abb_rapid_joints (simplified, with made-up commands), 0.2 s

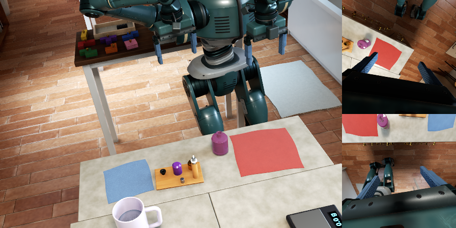R joints 5 117 26 126 -50 97 -136, 280 -309 296, 0 0 -100, 0 -100 0, 110. L joints 116 3 -90 80 -65 96 -102, 413 -60 270, 0 0 -100, 0 100 0, 110. Torso joints 431. Base. Camera 1349 -679 904, -77 23 -60, 37 92 -13
T_ROB_R: MoveAbsJ [5.2,116.8,26.2,125.8,-49.7,97.0,-136.4], v10, fine, tool0;
T_ROB_R: g_MoveTo 110.0;
T_ROB_L: MoveAbsJ [115.5,3.4,-90.3,79.8,-65.1,95.5,-102.4], v10, fine, tool0;
T_ROB_L: g_MoveTo 110.0;
Set_torso [431.3];
Set_base [0.0,0.0,0.0];

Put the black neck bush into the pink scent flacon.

T_ROB_R: MoveAbsJ [5.1,117.0,26.3,125.8,-49.6,96.9,-136.4], v150, fine, tool0;
T_ROB_L: MoveAbsJ [115.5,3.6,-90.3,79.9,-65.1,95.5,-102.4], v150, fine, tool0;
Set_base [1.5,-25.3,0.0];
